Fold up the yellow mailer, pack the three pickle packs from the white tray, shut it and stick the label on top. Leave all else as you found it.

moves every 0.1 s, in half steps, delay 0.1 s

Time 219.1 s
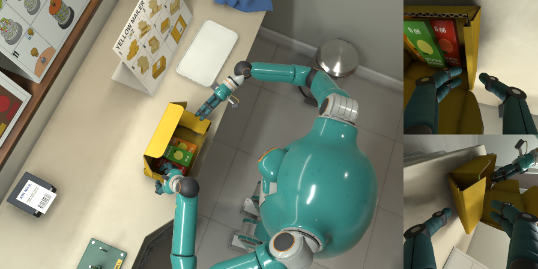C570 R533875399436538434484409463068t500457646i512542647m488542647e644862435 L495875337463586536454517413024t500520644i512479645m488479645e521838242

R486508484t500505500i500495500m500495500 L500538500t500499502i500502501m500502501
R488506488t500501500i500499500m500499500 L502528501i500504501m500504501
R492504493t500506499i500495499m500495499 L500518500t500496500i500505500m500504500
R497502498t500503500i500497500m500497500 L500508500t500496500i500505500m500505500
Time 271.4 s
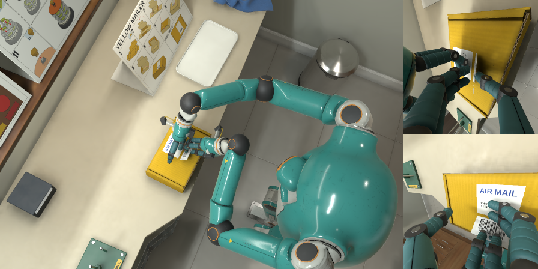C570 R507866359480587455535549580064t500458645i512539646m488540646e587835410 L522864361437576516570564468016t500521648i512487647m488487647e545852286

Ri500513501m500509501 L521464496t500498496i500495500m500495500e447426496
Ri500513501m500510501 L516470496t500495496i500497500e461440499
Ri500513501m500511501 L511478497t500492496e484468504
Ri500514501m500513502 Lt500489496
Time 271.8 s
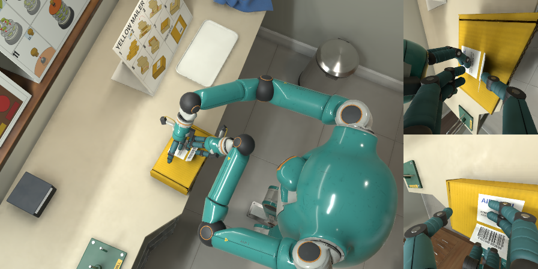C570 R507865360480587455535549580064t500458645i512539646m488538646e586834410 L525860360437575517569565468030t500528647i512481647m488481647e537842285

Lt500488495
Ri500515501m500515502 Lt500487495
L504494500500500496500t500489495i500498500m500498500
Rm500516501 L503502499497500493500
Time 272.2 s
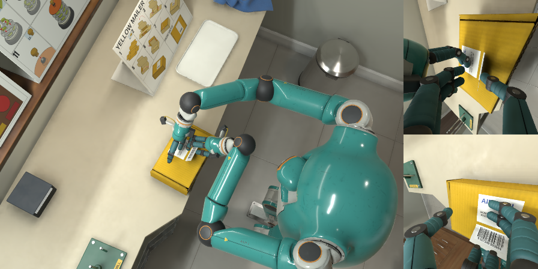C570 R507865359480587455535549580064t500458645i512540647m488538646e586834410 L525860360437576517570564469026t500524645i512481647m488481647e537842284

R501520503i500515500m500516501 L503508499496502488500t500496498i500503499m500504499e496494502
R501512503i500515500m500517501 L503510499493504481500t500495499i500506498m500507498e489484498
R501496505i500515500 L504512498491504473500i500507498m500507498e486476496
R503478507 L506516494488506469500t500496500i500505499m500505499e486472496
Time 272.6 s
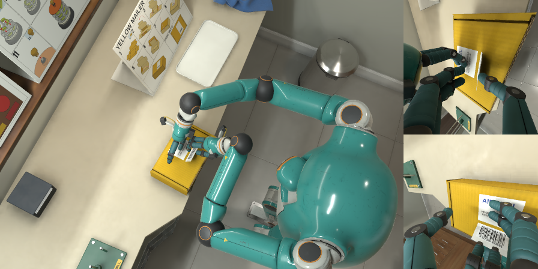C570 R507864359480587455535549580072t500458645i512547647m488547648e586834410 L526862360448584514577553464016t500519644i512485645m488485646e536839284

R508470517497504501500i500508500m500508499 L508516495487506467500t500496499i500504499m500504499e487472494
R518466532499510502500i500495500m500495499 L506514494487506467500t500498500i500503500e486472496
R527474549500512500500i500489500m500489499 L505514496489504465500t500497500i500503500m500503500e488470497
R532482555498508499500i500488500m500489500 L505516496489504465500t500502502i500498502m500498502e489472498
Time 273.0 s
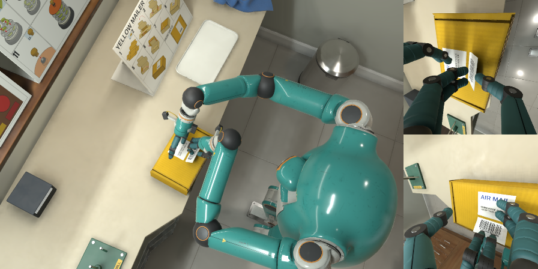C570 R509858364477587456538550578076t500458645i512551647m488551647e590833416 L527865358468594508584533457010t500516643i512489645m488489645e533833284

R532484555498504499500m500493500 L502512497489504468500t500500502i500498502m500498502e489472498
R532490552 L500514496490504466500t500501501i500499501m500499501e491476499
R526494542 L499512497492504467500t500495498i500504498m500504498e492476502
R517494526500500500500 L498510499492504471500t500498500i500500501m500499500e493474508
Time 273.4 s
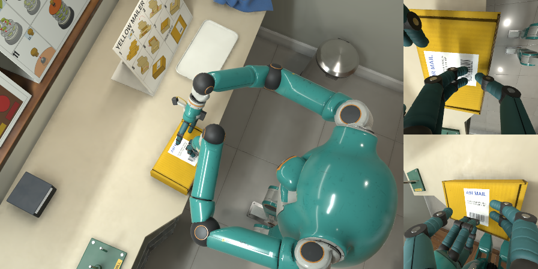C570 R517855377476586456541550576067t500458645i512542647m488542647e597833424 L529868358495600501588505453010t500515645i512488646m488488646e531827284

R510502515 L498516499489502475500t500498500i500502500m500502500e497476512
R504502509 L500514500490500478500t500496499i500504499m500504499e500476516
L500510500492500483500t500500501i500499500m500499501e501480514
hold
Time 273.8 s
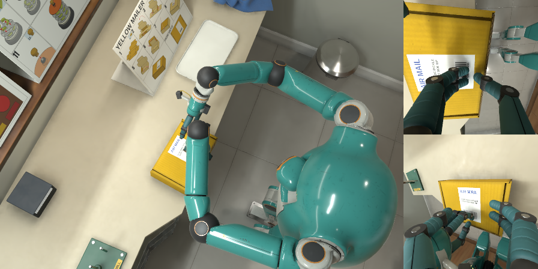C570 R518855379476586456541550576067t500458645i512542647m488542647e598833425 L529870357510599495587488452004t500512644i512491646m488491646e530822287

R500502500
Li500496501m500496501
Lm500496501
Li500496501m500495501
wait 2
R497500501 Li500496502m500496502
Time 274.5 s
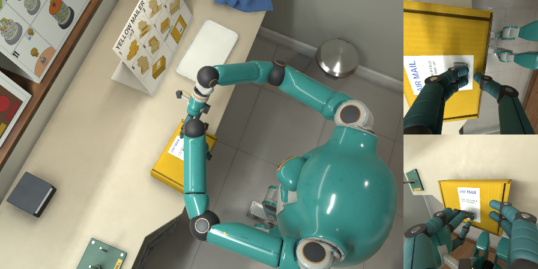C570 R518855379476586456541550576067t500458645i512542647m488542647e598833425 L529871357512599493587486452008t500514645i512488646m488488646e530822287

Lm500496502
Li500496502m500495502
R500502500
Li500495502
L497510501
L497516501m500495502
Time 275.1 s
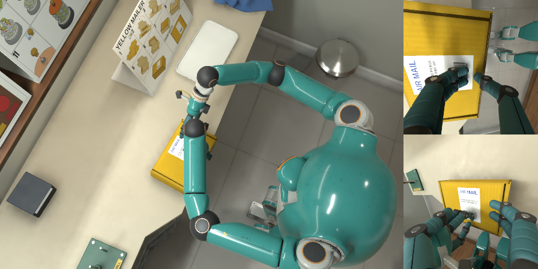C570 R518855379476586456541550576067t500458645i512542647m488542647e598833425 L529871357512599494587486452008t500514645i512489646m488488646e530821287

Lm500494502
hold
Li500493503
Li500492503m500492503
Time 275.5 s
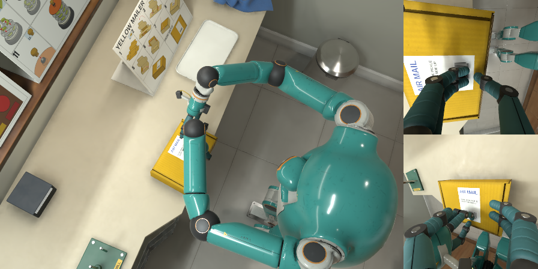C570 R518855379476586456541550576067t500458645i512542647m488542647e598833425 L529871357512599494587486452007t500514645i512490645m488490645e530822287

R499498502t500498500i500501500m500501500 L501510498i500491503m500491504
R505492508 L501492498i500491504
R512486514t500496500i500503500m500503500 L501472498499498502500i500490504m500490504e493476496
R517484518 L510468495506494513500i500493502e488474481
R518484516t500496500i500504500m500504500 L526476488511492525500t500501500i500502499m500502499
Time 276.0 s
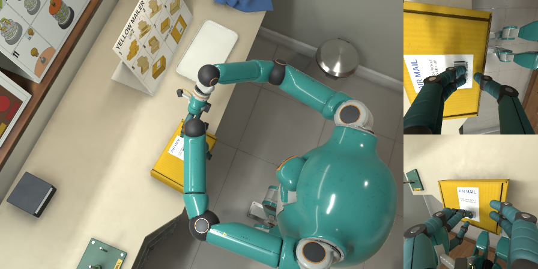C570 R520853381476586456541550576072t500455645i512544647m488544647e600833427 L529867357511599494588488453016t500514645i512481649m488481649e529818285

R518486516 L547490477515488533500i500505498m500505498
R516488517t500496500i500504500m500504500 L560496471520486540500i500505498m500505498
R516488517 L559508472521490543500t500501500
R517486515t500497500i500504500m500504500 L547520480518496544500m500501499
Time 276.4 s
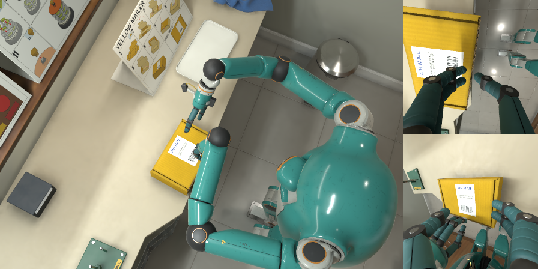C570 R523850385476586456541550576079t500451645i512547647m488548647e603832430 L539865352483598507590518461013t500515646i512485647m488485647e527820277

R517488518t500498500 L538534483518500544500
R516488519t500497500i500504500m500503500 L531544488520500545500
R516486517t500497500m500503500 L520548494518500539500
R517486515t500496500i500503500m500503500 L508548498514500534500
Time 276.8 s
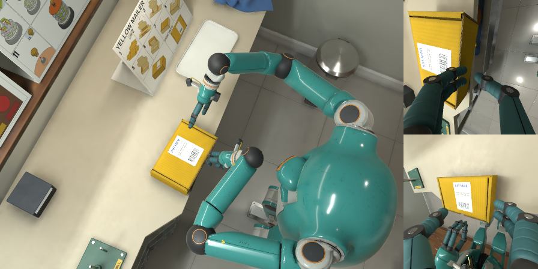C570 R527847388476586456541550576086t500448646i512551647m488551647e605831432 L546873350452586520579552467013t500515646i512485647m488486647e529826278

R517486518i500503500m500503500 L497554501512500531500e513530513
R516488517 L493552503512500526500e513528510
R508492510 L495534504507500516500
hold
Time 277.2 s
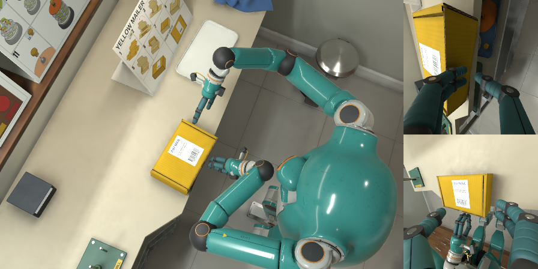C570 R531844392476586456541550576092t500445646i512554647m488554647e608830435 L545883350435571527566570473013t500515646i512485647m488485646e532832281

hold
hold
L486500503
L473500509
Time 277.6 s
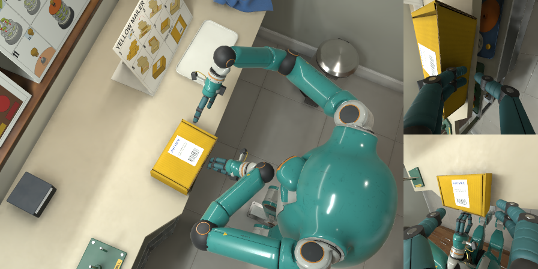C570 R531844392476586456541550576092t500445646i512554647m488554647e608830434 L544883350435571527566570473013t500515646i512485647m488485646e531832280

L469500512
L474500512
L472500511i500499500
L472502511
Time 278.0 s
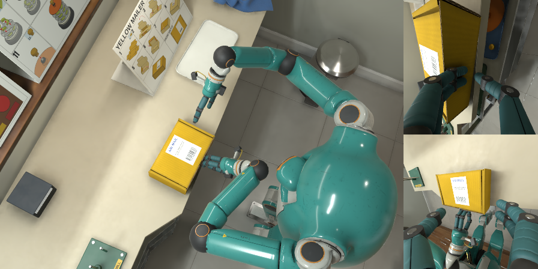C570 R531844392476586456541550576092t500445646i512554647m488554647e608830434 L538883353435571527566570473012t500515646i512486647m488485646e531830279

L473502509e495488497
L478500510
L485500505
Li500498500
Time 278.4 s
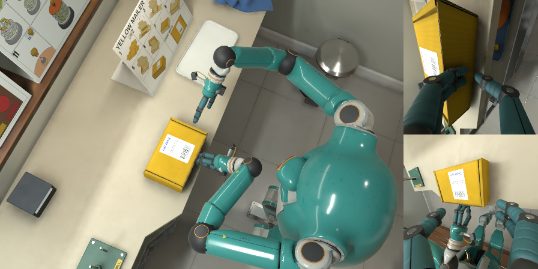C570 R531844392476586456541550576092t500445646i512554647m488554647e608830434 L533883355435571527566570473012t500515646i512486646m488486646e530828278

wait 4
L502500501i500498501
hold
hold
hold
R503500502t500499500m500501500 L525498489i500499500
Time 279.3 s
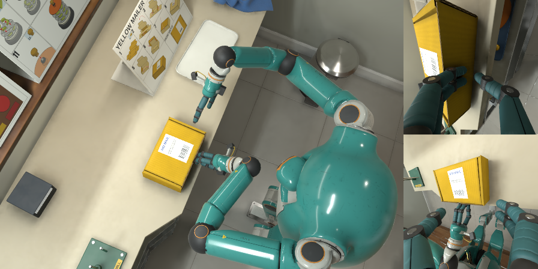C570 R531844392476586456541550576092t500445646i512554647m488554647e608830434 L533883355435571527566570473013t500515646i512485647m488486646e530828278

R506498506i500501500 L546492481t500503500i500497500m500497500
R508496507 L537490485i500498500
R509496505t500498500i500502500m500502500 L514490492t500504500i500497500m500496500
R507498504t500499500 L504490498500500500500t500504500i500497500m500496500
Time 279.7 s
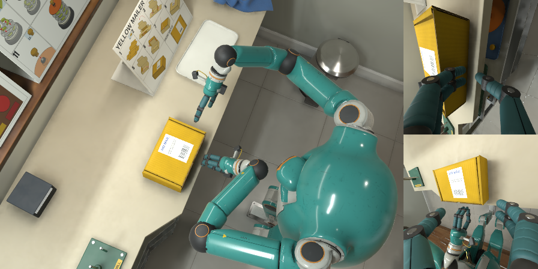C570 R532843393476586456541550576094t500444646i512555647m488555647e609830435 L540882352435571527566571473018t500518646i512482647m488483646e531830279

R506498506t500498500 L501488498t500504500i500497500m500496500
R508498507t500499500 L501488498t500505500i500496500m500495500e496488502
R508496507t500499500i500501500m500501500 L501488498
R508496507 L501488498t500505500i500495500m500495500
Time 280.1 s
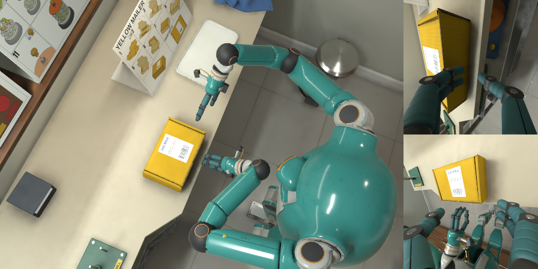C570 R533843394476586456541550576097t500442646i512556647m488556647e610830436 L540879352435571527565571473028t500523646i512479647m488478646e530828280

R507498504t500499500i500502500m500502500 L501488498t500503500
R507500504 L501486498t500505500i500494500m500495500
R506498506t500498500 L499484497t500503500i500496500
R508496507 L499486497t500505500i500494500m500494500
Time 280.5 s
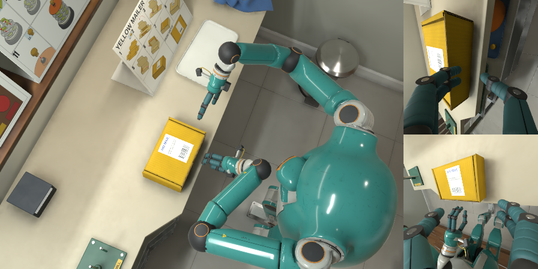C570 R535842395476586456541550576099t500441646i512558647m488558647e612829437 L541876351435571527566571473038t500528646i512473647m488473647e529827279

R508498507i500502500m500501500 L500486496i500497500m500497500
R508498507 L500486496t500506500i500495500m500494500
R507496504t500499499i500502499m500502499 L498484496t500503500m500497500
R507496504i500501499 L498484496t500506500i500494500m500494500
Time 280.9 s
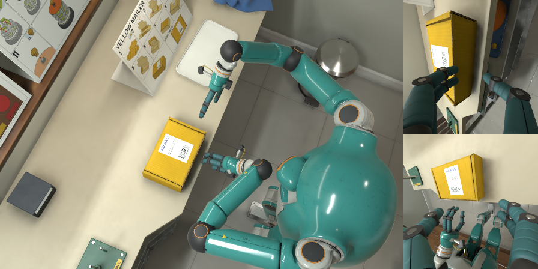C570 R536842397476586456541550576102t500440646i512559647m488559647e613829438 L540873350435571527566570473048t500533646i512468647m488468647e529825279

R506498506t500499500 L499484495t500503500i500496500m500497500
R506498506i500501500m500501500 L497482493t500506500i500494500m500494500
R508498507t500499500m500501500 L495482492t500503500i500496500m500496500
R508498507t500499500i500501500 L497482493t500506500i500494500m500493500e494482494
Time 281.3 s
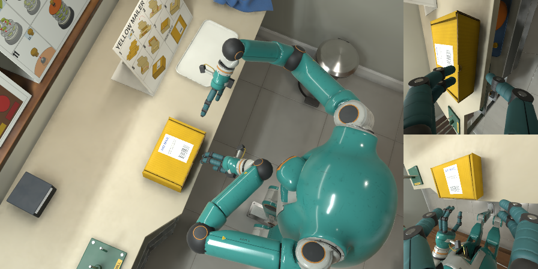C570 R538841398476586456541550576104t500439645i512560647m488560646e615829439 L540869349435571527566571473059t500539646i512462647m488463647e528823277

R509498505i500501500m500501500 L497482493t500504500i500497500m500496500
R507496504t500499500 L496482491t500506500i500494500m500494500
R506498506t500499500i500501500m500502500 L495482490t500504500i500496500m500497500
R506498506i500501500m500501500 L493480489t500506500i500494500m500494500e494478491
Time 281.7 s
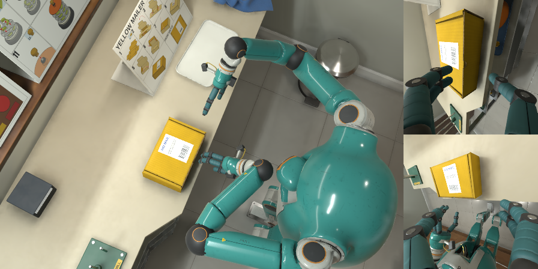C570 R539840399476586456541550576106t500438645i512561647m488561646e616829440 L539865347435571527566570473070t500544646i512457647m488457647e527820276

R509498505t500499500i500501500m500501500e509492508 L493480489t500504500m500496500e494470491
R509496505i500501500 L493480489t500506500i500494500m500494500e493474489
R508496507t500499500i500502500m500501500 L494478487t500504500
R506498506i500501500m500501500 L492480486t500506500i500494500m500494500e495478485
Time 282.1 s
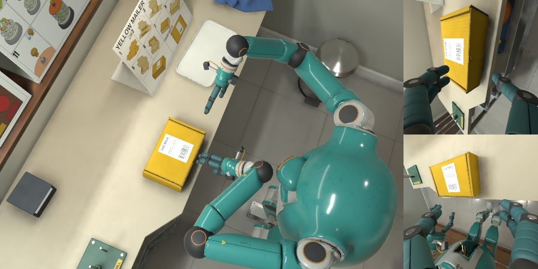C570 R541840400476586456541550576108t500436645i512562647m488562646e618828441 L538861345435571527566571473082t500550646i512451647m488451647e525815273

R506496506t500499500i500501500m500502500 L490478485t500503500i500497500m500496500e493470484
R506496506 L490476485t500506500i500494500m500494500e495472481
R509500505t500499500i500501500 L490478482t500503500i500497500m500497500e495480478
R509496505i500501500 L488476481t500506500i500494500m500494500e497480475
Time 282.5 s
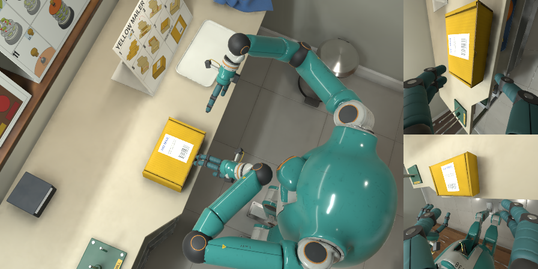C570 R542839401476586456541550576111t500435645i512563647m488564646e619827442 L536856342435571527566571473093t500556646i512446647m488445647e524809269

R506500506 L490478482
R502496504 L493484489
R502502501 Li500498499
Li500499499
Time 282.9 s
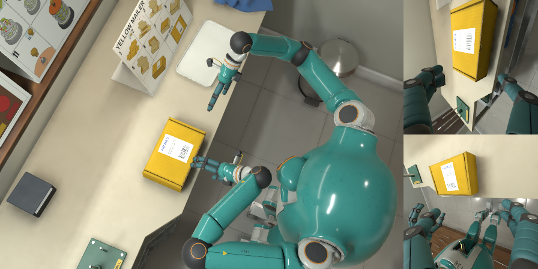C570 R544839402476586456541550576112t500435645i512564647m488564646e620827442 L534852338435571527566570473102t500560646i512441647m488441647e524807265

hold
hold
hold
hold
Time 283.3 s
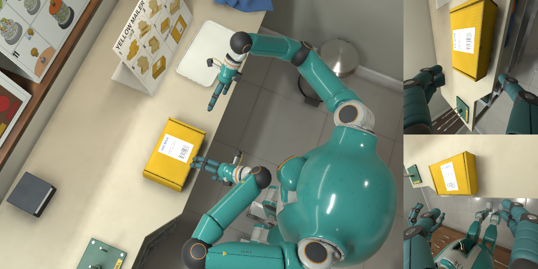C570 R544839402476586456541550576112t500435645i512564647m488564646e620827442 L534852338435571527566570473103t500561646i512440646m488441647e524807265

hold
hold
hold
hold
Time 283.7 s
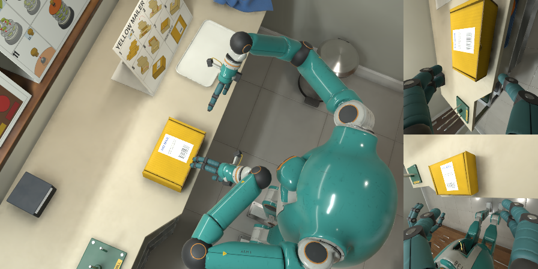C570 R544839402476586456541550576112t500435645i512564647m488564646e620827442 L534852338435571527566570473103t500561646i512440646m488441647e524807265

done
